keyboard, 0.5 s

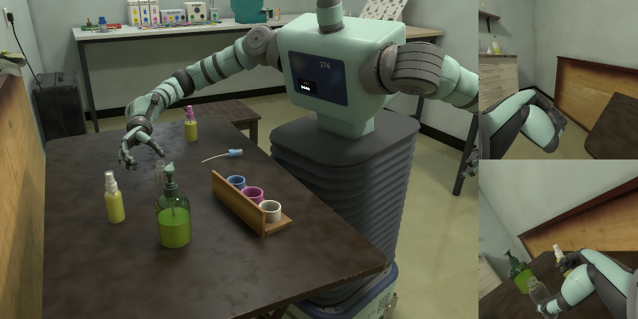R -220 401 826, 65 34 -68, -72 0 -70, 61, tips 13 3 105, 18 76 105, 3 76 105. L 392 329 601, -78 63 1, 4 4 100, 0, tips 18 -37 68, 14 -40 105, 5 -37 63. Base. Camera 1235, 0 44 90, 100 1 0

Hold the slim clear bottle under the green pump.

R> d24 f25 s24 x16 thumb 0 6 0 index 0 -5 0 middle 0 -4 0
